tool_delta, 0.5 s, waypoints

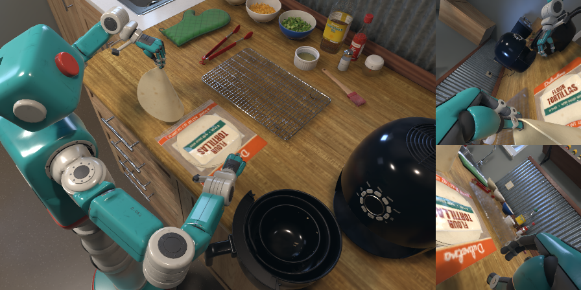R 48 761 481, 15 91 38, 34 -41 85, 24, tips 10 14 82, 15 48 83, 4 48 82, -7 26 43, -14 25 39. L -153 633 737, 32 94 -12, -89 34 32, 0, tips 9 -25 83, 14 -31 82, 5 -32 85, -7 -28 38, -14 -27 35. Camera 855, 1 81 59, 100 -1 0

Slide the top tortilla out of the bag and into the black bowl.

R499486483498503492501t500499500i500500500m500500500l500500500 L529443534492500500500t502483495i499506497m497509495r500500500l500500500
